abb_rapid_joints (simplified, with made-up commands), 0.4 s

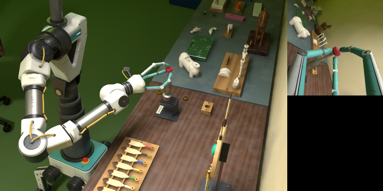R joints 52 53 -58 128 -131 11 -102, 501 99 245, 47 88 2, 76 -42 50, 26, tips 0 -18 199, 19 11 199, -16 10 199. Torso joints 279. Base. Camera 975 -1086 1088, -35 71 -61, 89 45 0
MoveAbsJ [52.0,52.6,-57.7,127.7,-130.8,10.6,-102.1], v10, fine, tool0;
g_MoveTo 26.2;
Set_thumb [0.0,-18.2,198.8];
Set_index [18.8,11.3,199.4];
Set_middle [-15.6,9.5,199.4];
Set_torso [279.0];
Set_base [0.0,0.0,0.0];

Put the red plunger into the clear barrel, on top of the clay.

MoveAbsJ [61.2,66.0,-61.1,134.5,-121.7,6.2,-100.1], v200, fine, tool0;
g_MoveTo 44.5;
Set_thumb [0.0,-28.6,199.3];
Set_index [25.4,14.6,199.2];
Set_middle [-24.8,14.5,199.1];
